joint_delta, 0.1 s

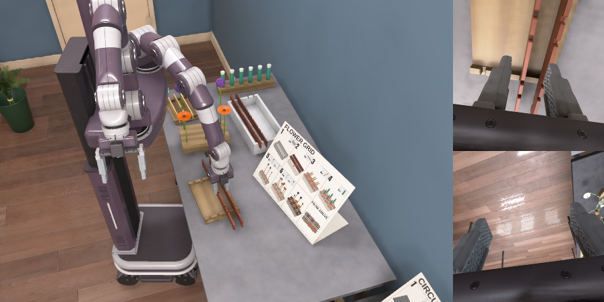R joints 82 -14 7 126 0 40 0, 103 -499 574, 5 -35 -94, 99 14 0, 94. L joints -51 78 17 57 0 28 -17, 358 -174 109, 0 0 -100, 93 38 0, 40. Torso joints 886. Base. Camera 385 -1234 1442, 0 69 -72, 100 0 0

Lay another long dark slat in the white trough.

R500501500499500500500500 L500532493474499502501482
